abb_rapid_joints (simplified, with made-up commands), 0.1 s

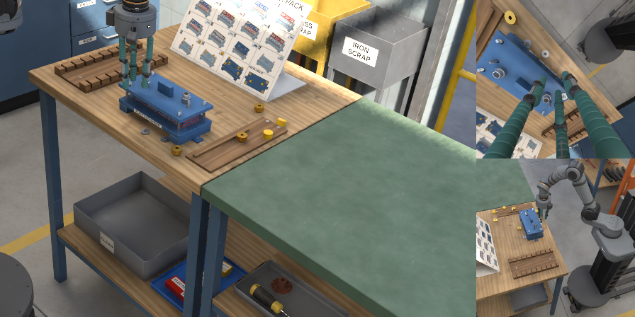R joints 40 1 24 118 -11 44 -140, 423 -306 986, 0 0 -100, -100 4 0, 40. Torso joints 818. Base. Camera -559 -1476 1812, 64 52 -57, 68 -73 10
MoveAbsJ [39.7,0.6,23.8,118.4,-11.4,44.0,-139.8], v10, fine, tool0;
g_MoveTo 39.7;
Set_torso [818.0];
Set_base [0.0,0.0,0.0];

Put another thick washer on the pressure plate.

MoveAbsJ [43.7,1.5,29.4,116.4,-10.7,39.7,-144.5], v400, fine, tool0;
g_MoveTo 41.4;
